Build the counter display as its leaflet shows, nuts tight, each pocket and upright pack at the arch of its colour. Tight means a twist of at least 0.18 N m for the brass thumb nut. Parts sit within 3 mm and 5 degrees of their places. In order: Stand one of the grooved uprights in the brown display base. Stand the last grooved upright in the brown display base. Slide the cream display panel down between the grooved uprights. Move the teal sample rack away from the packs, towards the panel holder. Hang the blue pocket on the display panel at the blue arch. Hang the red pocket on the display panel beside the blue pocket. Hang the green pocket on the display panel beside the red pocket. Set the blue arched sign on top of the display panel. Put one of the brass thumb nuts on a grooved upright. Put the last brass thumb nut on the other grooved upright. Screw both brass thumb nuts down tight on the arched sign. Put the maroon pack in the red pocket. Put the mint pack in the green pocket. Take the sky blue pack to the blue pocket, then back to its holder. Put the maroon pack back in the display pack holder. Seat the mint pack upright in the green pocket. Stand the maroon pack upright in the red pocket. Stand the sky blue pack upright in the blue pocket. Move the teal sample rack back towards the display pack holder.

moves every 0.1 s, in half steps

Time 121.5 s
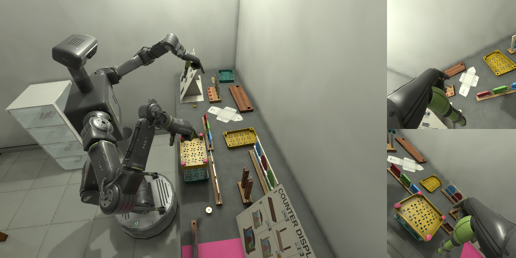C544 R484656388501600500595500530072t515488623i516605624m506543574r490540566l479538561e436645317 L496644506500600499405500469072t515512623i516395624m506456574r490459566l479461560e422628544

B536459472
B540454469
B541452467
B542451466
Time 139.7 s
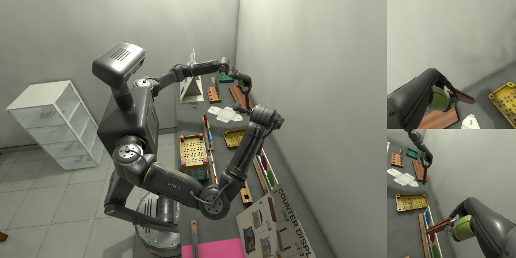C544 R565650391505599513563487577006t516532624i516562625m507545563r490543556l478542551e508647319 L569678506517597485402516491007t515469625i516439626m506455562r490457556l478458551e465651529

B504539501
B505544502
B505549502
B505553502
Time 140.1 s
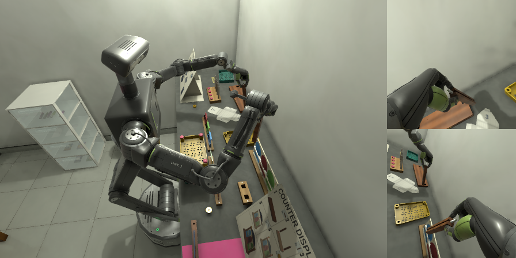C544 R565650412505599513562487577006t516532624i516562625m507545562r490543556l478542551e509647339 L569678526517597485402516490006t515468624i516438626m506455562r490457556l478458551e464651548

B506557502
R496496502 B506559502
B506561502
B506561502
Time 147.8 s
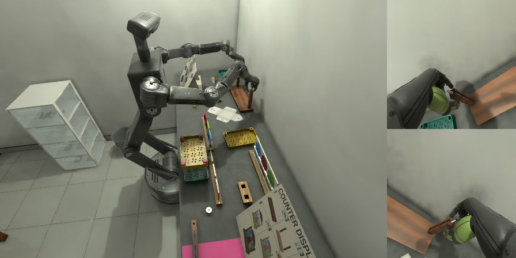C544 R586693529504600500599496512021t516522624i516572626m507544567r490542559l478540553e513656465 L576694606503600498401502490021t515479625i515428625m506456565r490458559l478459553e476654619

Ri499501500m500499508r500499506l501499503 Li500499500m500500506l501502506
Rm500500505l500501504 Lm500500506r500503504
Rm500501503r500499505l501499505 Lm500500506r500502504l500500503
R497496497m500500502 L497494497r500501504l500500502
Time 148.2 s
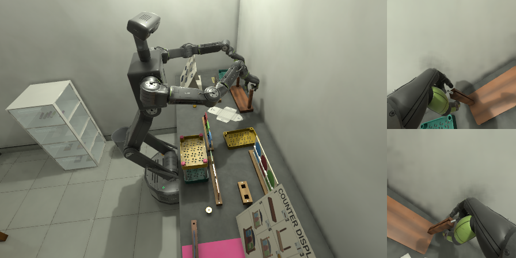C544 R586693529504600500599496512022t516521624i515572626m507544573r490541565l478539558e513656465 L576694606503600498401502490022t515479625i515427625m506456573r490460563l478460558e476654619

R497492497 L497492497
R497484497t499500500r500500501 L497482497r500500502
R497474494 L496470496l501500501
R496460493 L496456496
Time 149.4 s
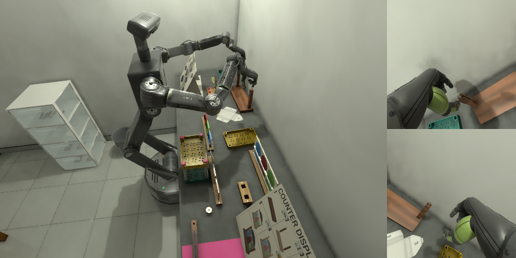C544 R575671508504600500599496516022t515521624i515572626m507543574r490540566l479539559e515652443 L576680605503600498401502490022t515479625i515427625m506456574r490460566l479461560e478649619

R475484454499496501500
R485490475 L497498500
R494494489
R497498497
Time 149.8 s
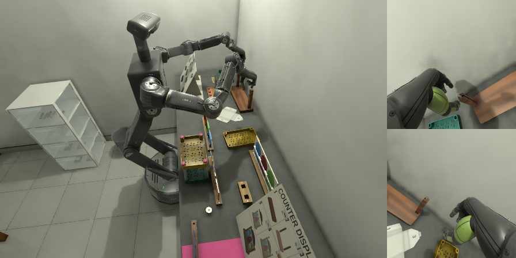C544 R572669503503600499598497517022t515521624i515572626m507543574r490540566l479539559e514653437 L576680606503600498401502489022t515479625i515427625m506456574r490460566l479461560e478649619

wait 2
Rt500499500i500502500m500500501
Rt500492501i501510501m499501511r500500503l500500501
Rt500481502i501518502m498510532r500501525l501498514
Rt500472500i502525500m497538548r497526551l499510538
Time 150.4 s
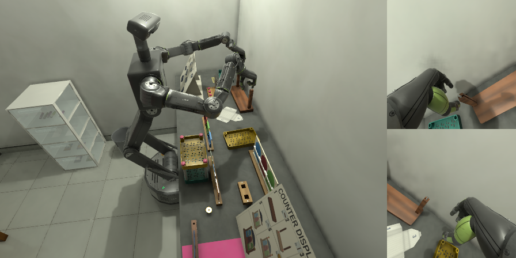C544 R572669503503600499598497517034t515514626i516582627m506543586r490539572l479538562e514653437 L576680606503600498401502490022t515479625i515427625m506456574r490460566l479461560e478649619

Rt501477498i505523497m497560539r497559551l495541547
Rt501484497i505515497m499553520r496559531l492565529
Rm501530503r500543506l494556506
Rt500496499m501511499r501518498l499525496
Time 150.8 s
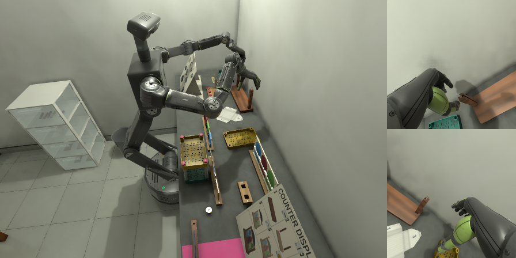C544 R572669503503600499598497517096t515489623i521604625m504603626r486598623l472595607e514653437 L576680606503600498401502489022t515479625i515427625m506456574r490460566l479461560e478649619

Rr501509498l500509495
R497498492t500511501i500486501m500489499r501490499l500492504
R498500482i500484501m500488500r500489500l500494503
R499504463500502500500t500514501m500488500r500488500l500495503
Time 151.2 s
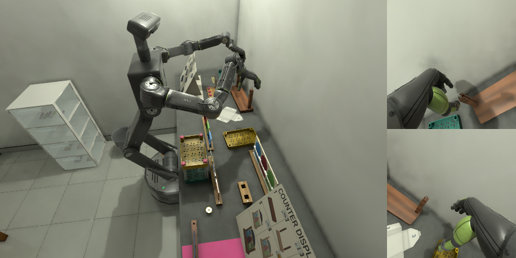C544 R572670502503600499598497517084t516496624i521594626m504597625r488596622l472596607e513653436 L576680606503600497401502489022t515479625i515427625m506456574r490460566l479461560e478649619

R500508445t499512500i500489500m500488500r500488500l501490503
R501510432503502500500t499512500i500488500m500488500r500488500l500489502
R501510426503502500500t500512500i500488500m500488500r500488500l500488501e480506445
R500512425500502500500t500511500i500488500m500488500r500488500l500492499e476504441
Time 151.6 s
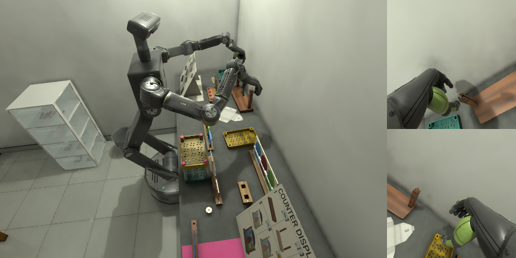C544 R573672489503600500599497516056t515510624i521580625m504583625r487583622l473583610e509655425 L576680605503600498401502490022t515479625i515427625m506456574r490460566l479461560e478649619

R501512424500502500500t500510500i500488500m500488500r500488500l500491499
R501512424t500509500i500488500m500488500r500488500l500488500
R500510425500502500500t500510500i500494500m500488500r500488500l500487500
R501510424500504500500t500510500i500495500m500495500r500495500l500495500
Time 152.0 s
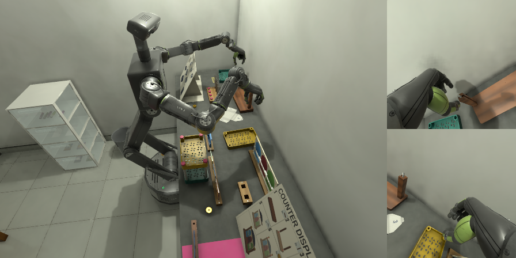C544 R573675470503600500599497514028t515523625i521566626m504567626r487567622l473568609e501657410 L576680605503600498401502489022t515479625i515427625m506456574r490460566l479461560e478649619

R501512424t500506500i500497500m500495500r500496500l500496500
R501512424500502500500t500504500r500498500
R500512425500502500500t500502499i500498499
R500512425t501507498i500496499m500497499
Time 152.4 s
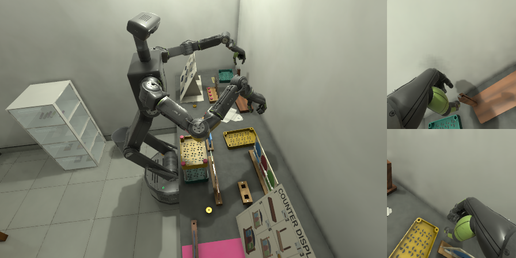C544 R574678454503600500599497512019t515529624i521563625m504564625r487564622l472566609e494657401 L576680605503600498401502490022t515479625i515427625m506456574r490460566l479461560e478649619

R500510425500502500500t500502500i501500500m500499500
R500512425i500501501
R501512426501502501500
R501512426501504501500i500501500
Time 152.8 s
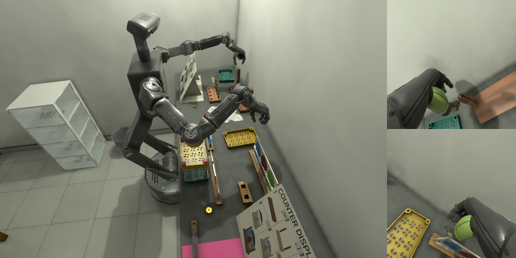C544 R574681439502600501599498511018t515531624i521563626m504563625r487564622l472566609e488657395 L576680605503600498401502490022t515479625i515427625m506456574r490460566l479461560e478649619

R501510426e472490474
R501510426e474488475
R500512425500502500500e474492478
R500512425e478494482
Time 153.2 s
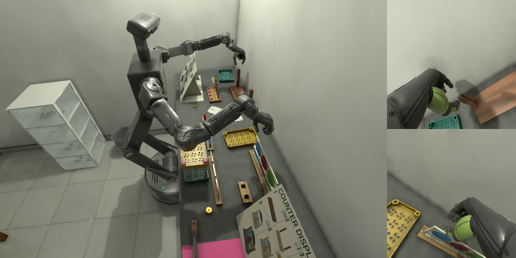C544 R575684420502600501600498509018t515530624i521563625m504563625r487564622l472566609e481654388 L576680605503600498401502490022t515479625i515427625m506456574r490460566l479461560e478649619

R500510425499504499500
R501510426
R501512426500502500500
R501510429
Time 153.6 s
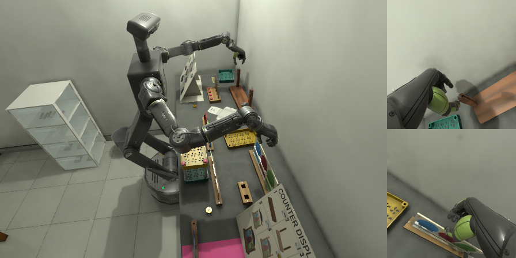C544 R575687406502600501600498507018t515530624i521563625m504563625r487564622l472566609e477654386 L576680605503600498401502489022t515479625i515427625m506456574r490460566l479461560e478649619

R500510434500502500500
R499508443
R498504462500502500500
R498500482
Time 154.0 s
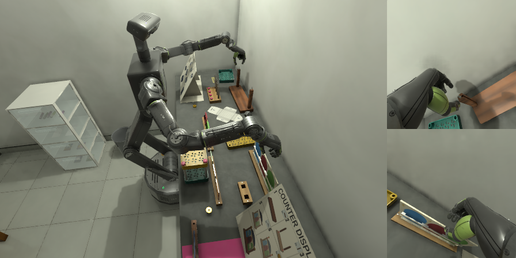C544 R576689394502600501600498506018t515530624i521563625m504563625r487564622l472566609e476653385 L576680605503600498401502489022t515479625i515427625m506456574r490460566l479461560e478649619

R498498493
hold
hold
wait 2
R497498503
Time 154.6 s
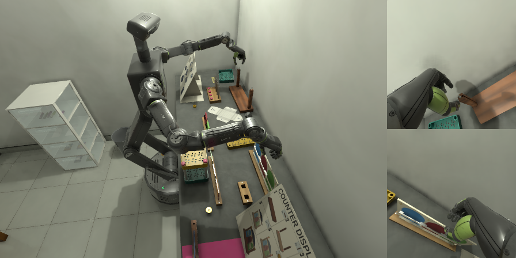C544 R576689392502600501600498506018t515530624i521563625m504563625r487564622l472566609e476653385 L576680605503600498401502490022t515479625i515427625m506456574r490460566l479461560e478649619

R497496506
hold
hold
hold
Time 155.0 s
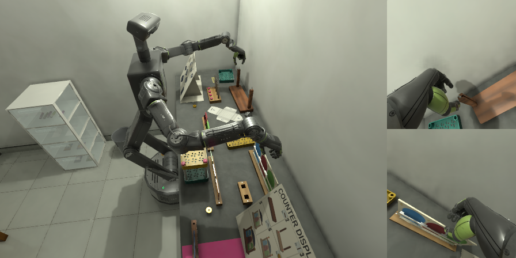C544 R576689393502600501600498506018t515530624i521563625m504563625r487564622l472566609e476653385 L576680605503600498401502490022t515479625i515427625m506456574r490460566l479461560e478649619

R499508501
R497520503497498500500
R496530502497496500500
R496536502
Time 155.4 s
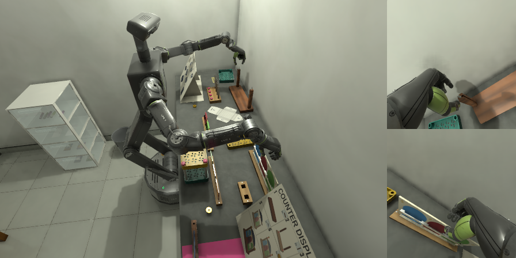C544 R576693393502600500600498508018t515530624i521563625m504563625r487564622l472566609e476654385 L576680605503600498401502489022t515479625i515427625m506456574r490460566l479461560e478649619

R496534502500498500500
R497530500
R499528501
R499528501
